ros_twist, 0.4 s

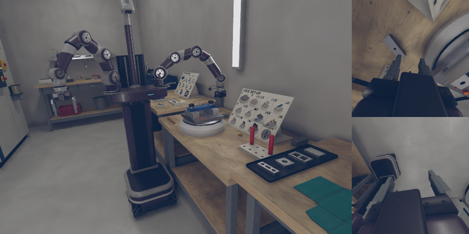R 269 -479 255, 0 0 -100, 0 -100 0, 94. L 246 608 123, 0 -1 -100, 37 -93 1, 48. Base. Camera 1553 -272 537, -89 34 -30, 37 93 -6

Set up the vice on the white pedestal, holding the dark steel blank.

right_twist: {linear: {x: 0.000, y: 0.001, z: 0.000}, angular: {x: 0.00, y: 0.00, z: 0.00}}
right_gripper: {position: 0.094}
left_twist: {linear: {x: -0.057, y: 0.093, z: -0.111}, angular: {x: -0.01, y: 0.00, z: 1.39}}
left_gripper: {position: 0.048}
cmd_vel: {linear: {x: 0.000, y: 0.000}, angular: {z: 0.000}}
